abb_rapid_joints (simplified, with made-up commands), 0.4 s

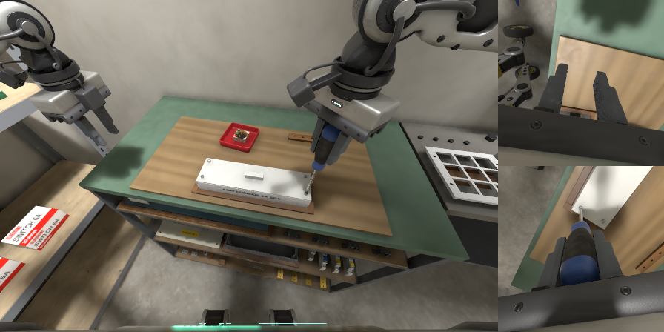R joints 108 44 -93 121 -74 92 133, 352 -141 207, -1 -1 -100, 83 55 -1, 29. L joints 113 63 -112 98 -80 87 112, 444 335 169, 0 0 -100, 98 -20 0, 32. Torso joints 461. Base. Head 0 50. Camera 116 0 449, 64 0 -77, 0 -100 0
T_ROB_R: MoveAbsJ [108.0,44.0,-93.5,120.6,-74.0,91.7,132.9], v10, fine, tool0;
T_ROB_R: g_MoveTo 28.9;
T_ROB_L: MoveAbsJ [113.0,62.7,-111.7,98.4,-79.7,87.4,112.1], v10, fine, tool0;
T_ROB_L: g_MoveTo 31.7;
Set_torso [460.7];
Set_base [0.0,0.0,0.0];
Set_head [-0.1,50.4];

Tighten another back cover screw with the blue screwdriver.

T_ROB_R: MoveAbsJ [107.9,44.2,-92.5,120.7,-73.7,92.3,129.8], v10, fine, tool0;
T_ROB_R: g_MoveTo 0.0;
Set_head [0.0,50.3];
